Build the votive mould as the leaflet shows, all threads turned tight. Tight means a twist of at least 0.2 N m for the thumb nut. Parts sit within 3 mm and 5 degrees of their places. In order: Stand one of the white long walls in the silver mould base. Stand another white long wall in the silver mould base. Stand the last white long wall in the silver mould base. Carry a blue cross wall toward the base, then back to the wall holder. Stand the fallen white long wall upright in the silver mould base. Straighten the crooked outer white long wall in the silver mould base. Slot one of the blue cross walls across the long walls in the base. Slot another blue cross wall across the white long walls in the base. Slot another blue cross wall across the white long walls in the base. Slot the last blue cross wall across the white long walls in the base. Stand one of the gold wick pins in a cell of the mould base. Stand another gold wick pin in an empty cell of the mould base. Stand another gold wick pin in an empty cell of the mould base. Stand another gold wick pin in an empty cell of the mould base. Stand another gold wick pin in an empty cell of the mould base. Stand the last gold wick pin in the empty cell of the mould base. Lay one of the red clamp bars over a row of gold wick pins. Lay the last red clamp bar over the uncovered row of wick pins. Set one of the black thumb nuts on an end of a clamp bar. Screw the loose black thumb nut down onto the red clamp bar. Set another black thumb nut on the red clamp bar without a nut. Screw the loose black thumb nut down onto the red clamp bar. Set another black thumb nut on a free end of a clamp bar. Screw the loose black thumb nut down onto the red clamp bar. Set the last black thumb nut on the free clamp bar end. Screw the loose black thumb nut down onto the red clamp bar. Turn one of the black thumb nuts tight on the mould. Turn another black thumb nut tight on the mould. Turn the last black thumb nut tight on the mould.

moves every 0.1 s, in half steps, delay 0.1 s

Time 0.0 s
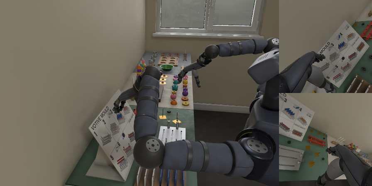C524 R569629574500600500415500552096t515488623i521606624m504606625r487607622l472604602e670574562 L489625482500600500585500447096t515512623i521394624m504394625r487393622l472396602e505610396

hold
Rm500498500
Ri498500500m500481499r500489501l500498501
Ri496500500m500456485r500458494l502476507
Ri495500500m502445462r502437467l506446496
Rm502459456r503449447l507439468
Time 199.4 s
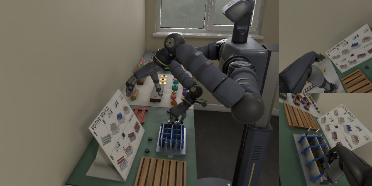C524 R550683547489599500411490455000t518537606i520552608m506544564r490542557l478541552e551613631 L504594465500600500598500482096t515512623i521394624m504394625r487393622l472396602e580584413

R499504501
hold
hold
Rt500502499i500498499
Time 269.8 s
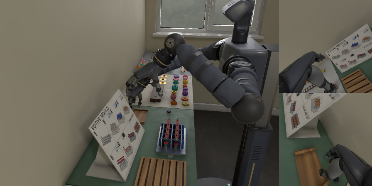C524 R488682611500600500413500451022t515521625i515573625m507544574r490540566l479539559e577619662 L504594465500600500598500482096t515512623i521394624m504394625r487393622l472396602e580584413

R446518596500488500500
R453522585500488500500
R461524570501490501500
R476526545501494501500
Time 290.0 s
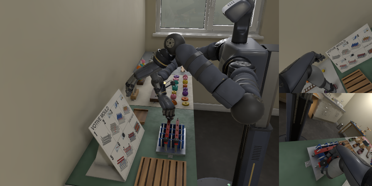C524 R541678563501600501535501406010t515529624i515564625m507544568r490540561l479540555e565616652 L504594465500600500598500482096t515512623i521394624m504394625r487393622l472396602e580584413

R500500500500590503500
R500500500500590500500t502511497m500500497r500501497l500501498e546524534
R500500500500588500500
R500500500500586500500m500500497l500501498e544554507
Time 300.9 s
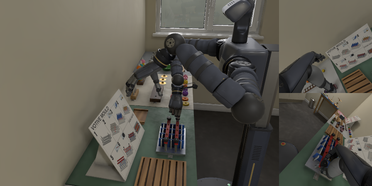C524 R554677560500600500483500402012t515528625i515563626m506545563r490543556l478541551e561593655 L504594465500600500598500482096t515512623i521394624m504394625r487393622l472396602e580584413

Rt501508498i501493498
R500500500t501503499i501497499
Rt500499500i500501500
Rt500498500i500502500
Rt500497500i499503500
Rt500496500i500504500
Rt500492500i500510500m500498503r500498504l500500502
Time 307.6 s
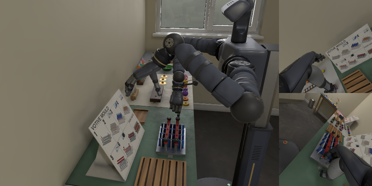C524 R559677570500600499482499402022t515519624i515568625m506544574r490540566l478539559e570594664 L504594466500600500598500482096t515512623i521394624m504394625r487393622l472396602e580584413

R479504465i500507501e468504467
R462504478i499509501e471490470
R457502500i498508501
R462500520501502501500i498503500
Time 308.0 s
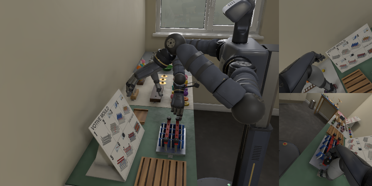C524 R555677563500600500483500401026t515519624i516576626m506544574r490540566l478539559e564593659 L504594465500600500598500483096t515512623i521394624m504394625r487393622l472396602e580584413

R481498533i499499499
R501496537
R521496530i500497499
R536498516i501496500
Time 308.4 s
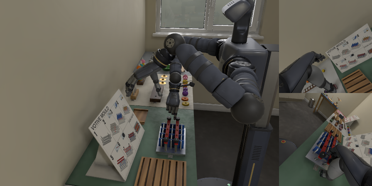C524 R552677570500600500482500402027t515519624i514578625m506544574r490540566l478539559e568589663 L504594465500600500598500482096t515512623i521394624m504394625r487393622l472396602e580584413

R541500498i502495500
R545502479
R526502463
R504504456i500506501
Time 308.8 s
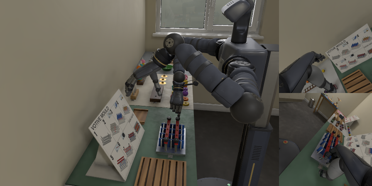C524 R559677570500600500481500402022t515519624i516569624m506544574r490540566l478539559e569594664 L504594466500600500598500482096t515512623i521394624m504394625r487393622l472396602e580584413

R478504463i500506501
R463504477i499507501
R469502490i498507501
R486500499
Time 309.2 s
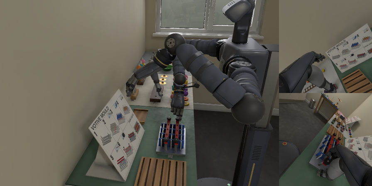C524 R555678563500600500482500402026t515519624i516576626m506544574r490540566l478539559e564595659 L504594465500600500598500482096t515512623i521394624m504394625r487393622l472396602e580584413

Ri499500500
Ri500498500
Ri500497500
Ri500497500
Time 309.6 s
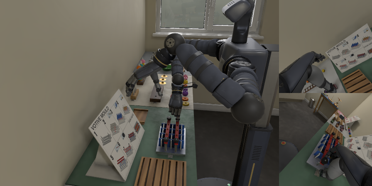C524 R554677563500600500482500402026t515519624i515577626m506544574r490540566l478539559e564595659 L504594465500600500598500482096t515512623i521394624m504394625r487393622l472396602e580584413

R491500505i500497499
R481500517i500497499
R480498529i501496499
R492498536e512466516
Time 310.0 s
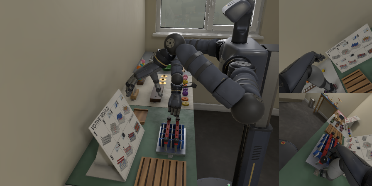C524 R552677565499600500482500402026t515519624i514577625m506544574r490540566l478539559e565591660 L504594465500600500598500482096t515512623i521394624m504394625r487393622l472396602e580584413

R512496535i501495500e519476521
R530496527e527498527
R541498509i501495500e523514523
R543500488
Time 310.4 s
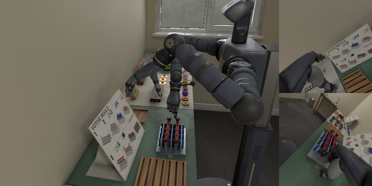C524 R554677572499600500482500402024t515519624i514572625m506544574r490540566l478539559e570590664 L503594465500600500598500482096t515512623i521394624m504394625r487393622l472396602e580584413

R530502471i501501500
R511504461i501503501
R488504462i500505501
R469504474i499507501
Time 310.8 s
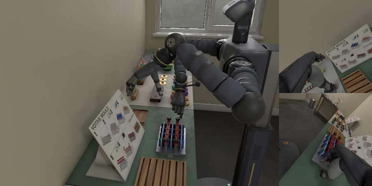C524 R559677566500600500482500402022t515519624i517569625m506544574r490540566l478539559e567595661 L504594466500600500598500482096t515512623i521394624m504394625r487393622l472396602e580584413

R461502492i498507501
R458500513i498505500
R470498529
R489498539i499498499
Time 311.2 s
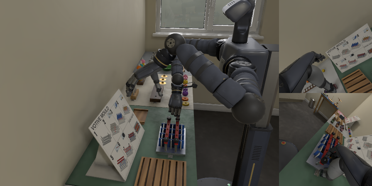C524 R552677565500600500482500402027t515519624i515578626m506544574r490540566l478539559e565591660 L504594465500600500598500482096t515512623i521394624m504394625r487393622l472396602e580584413

R499496535
R494496524i500495500
R489498497i501496500e497504497
R487502464e483528481
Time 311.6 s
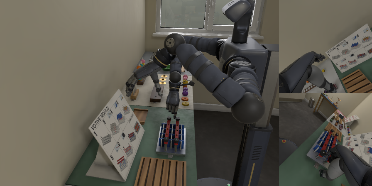C524 R550677571499600500482500402026t515519624i514576625m506544574r490540566l478539559e567588662 L504594466500600500598500482096t515512623i521394624m504394625r487393622l472396602e580584413

R502506448t500502500i500497500
R523506450t501505499i501496499r500500499
R535504467500490500500t500503500i500497500r500501500
R522502486500470500500t500502500i500498500
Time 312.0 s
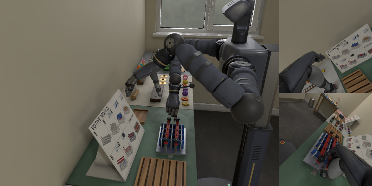C524 R552678561500600500483500401021t515522624i515572625m506544574r490540566l478539559e563595657 L504594465500600500598500482096t515512623i521394624m504394625r487393622l472396602e580584413

R507500496500458500500t500506499i500494499m500500498r500500498l501500499e461436457
R496500501500454500500t500501500i500499500m500500501r500499500l501500500e475462469
R494500500500448500500t500505499i500496499m500500499r500500499e494514490
R500500500500442500500t500499501i500502501m500500501r500500501e501546499
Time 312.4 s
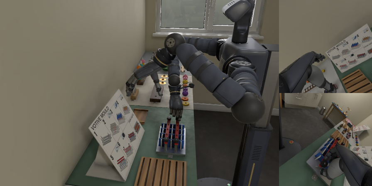C524 R554678561500600501513501401016t515525624i515569625m507544573r490540565l479539559e557589651 L504594465500600500598500482096t515512623i521394624m504394625r487393622l472396602e580584413

R504498502499436499500t500504500i500496500m500500499r500501500
R503498500499426499500t500498501i500502501m500500501r500500501
R499498499499424499500
R499500499500450500500t500497500e482510468
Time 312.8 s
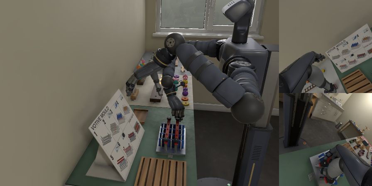C524 R554678561500600500559500419015t515526624i515568625m507544573r490540566l479539559e555598646 L504594466500600500598500482096t515512623i521394624m504394625r487393622l472396602e580584413

R500500500500480500500
R501500501t500499500
Rt500505500i500495500
hold
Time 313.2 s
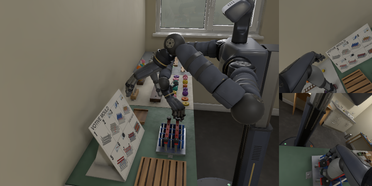C524 R554678561500600500571500429018t515524624i515570626m507544574r490540566l479539559e554598644 L504594465500600500598500482096t515512623i521394624m504394625r487393622l472396602e580584413

Rt500505500i500494500
Rt500503499i500496499
Rt500508498i501493498m500500498r500500498l500500498
Rt501513496i502489496m500500497r500500497
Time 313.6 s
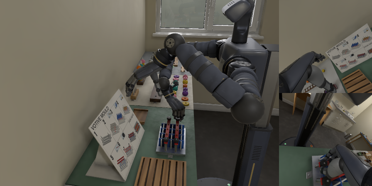C524 R554678561500600500570500429012t516527624i515565625m507544574r490540566l479539559e554598644 L504594465500600500598500482096t515512623i521394624m504394625r487393622l472396602e580584413

R500500500500506500500m500500497l500500497
R500500500500534500500t500513497i501489497m500500497r500500497
R500500500500564500500m500500497r500500497l501501498e520480538
R501500501500574500500t501513497m500500497r500500497l501501498
